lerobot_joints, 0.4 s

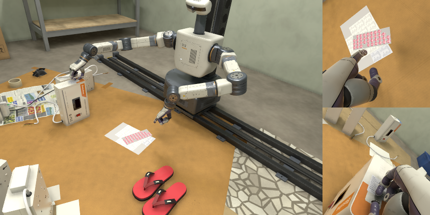R joints 65 57 -57 68 67 -50 8, 708 -467 292, 15 0 -99, 99 0 15, 5, tips 18 32 107, 18 61 108, 6 44 69, -10 40 62, -22 40 56. L joints 87 42 -104 94 92 -64 -24, 527 190 194, -11 41 -90, -24 87 43, 0, tips 33 -78 95, 26 -143 97, 5 -40 64, -10 -38 59, -22 -38 55. Torso joints 18. Base. Camera 1329 776 962, -65 -53 -55, -67 74 7
{"right_j1.pos": 65.2, "right_j2.pos": 56.6, "right_j3.pos": -57.1, "right_j4.pos": 68.0, "right_j5.pos": 67.0, "right_j6.pos": -50.3, "right_j7.pos": 8.3, "right_grip.pos": 6, "right_thumb_x.pos": 17.7, "right_thumb_y.pos": 32.3, "right_thumb_z.pos": 106.6, "right_index_x.pos": 18.2, "right_index_y.pos": 61.2, "right_index_z.pos": 107.8, "right_middle_x.pos": 6.5, "right_middle_y.pos": 44.4, "right_middle_z.pos": 68.9, "right_ring_x.pos": -9.8, "right_ring_y.pos": 40.3, "right_ring_z.pos": 61.6, "right_little_x.pos": -21.7, "right_little_y.pos": 39.9, "right_little_z.pos": 55.7, "left_j1.pos": 87.3, "left_j2.pos": 41.9, "left_j3.pos": -103.9, "left_j4.pos": 93.9, "left_j5.pos": 91.5, "left_j6.pos": -63.7, "left_j7.pos": -23.8, "left_grip.pos": 0, "left_thumb_x.pos": 32.8, "left_thumb_y.pos": -77.7, "left_thumb_z.pos": 94.9, "left_index_x.pos": 26.4, "left_index_y.pos": -143.4, "left_index_z.pos": 96.9, "left_middle_x.pos": 5.1, "left_middle_y.pos": -40.1, "left_middle_z.pos": 64.4, "left_ring_x.pos": -10.0, "left_ring_y.pos": -38.0, "left_ring_z.pos": 58.7, "left_little_x.pos": -22.2, "left_little_y.pos": -37.5, "left_little_z.pos": 54.7, "t1.pos": 18.1, "forward.pos": 0.0, "left.pos": 0.0, "turn_left.pos": 0.0}

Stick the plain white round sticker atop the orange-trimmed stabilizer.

{"right_j1.pos": 65.7, "right_j2.pos": 56.9, "right_j3.pos": -57.3, "right_j4.pos": 68.1, "right_j5.pos": 67.9, "right_j6.pos": -53.1, "right_j7.pos": 7.9, "right_grip.pos": 4, "right_thumb_x.pos": 18.0, "right_thumb_y.pos": 32.9, "right_thumb_z.pos": 106.2, "right_index_x.pos": 18.1, "right_index_y.pos": 61.2, "right_index_z.pos": 107.7, "right_middle_x.pos": 6.0, "right_middle_y.pos": 44.4, "right_middle_z.pos": 72.7, "right_ring_x.pos": -9.8, "right_ring_y.pos": 39.5, "right_ring_z.pos": 65.0, "right_little_x.pos": -21.3, "right_little_y.pos": 39.5, "right_little_z.pos": 59.4, "left_j1.pos": 87.3, "left_j2.pos": 41.9, "left_j3.pos": -103.9, "left_j4.pos": 93.9, "left_j5.pos": 91.5, "left_j6.pos": -63.7, "left_j7.pos": -23.8, "left_grip.pos": 0, "left_thumb_x.pos": 32.7, "left_thumb_y.pos": -78.1, "left_thumb_z.pos": 94.1, "left_index_x.pos": 26.4, "left_index_y.pos": -143.4, "left_index_z.pos": 96.9, "left_middle_x.pos": 5.2, "left_middle_y.pos": -39.3, "left_middle_z.pos": 64.6, "left_ring_x.pos": -10.1, "left_ring_y.pos": -38.0, "left_ring_z.pos": 58.5, "left_little_x.pos": -22.0, "left_little_y.pos": -37.5, "left_little_z.pos": 54.7, "t1.pos": 18.1, "forward.pos": 0.0, "left.pos": 0.0, "turn_left.pos": 0.0}
